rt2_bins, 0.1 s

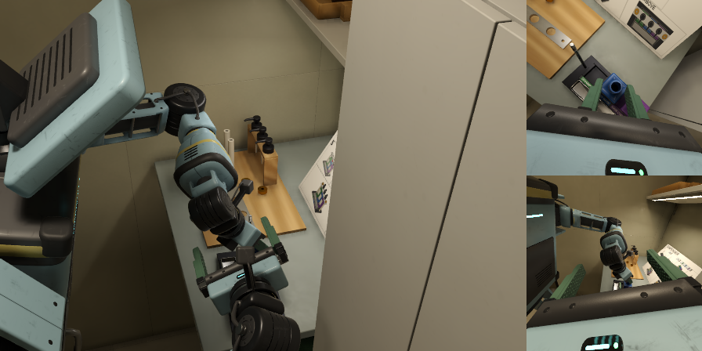R 370 -91 409, -8 99 -7, 94 10 34, 110. L 453 161 155, 48 33 -81, 56 -83 0, 40. Base. Camera 282 -795 1081, 15 78 -60, 98 -17 2

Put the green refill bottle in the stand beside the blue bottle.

0 128 128 128 128 128 128 0 123 138 138 127 130 136 151 128 128 128
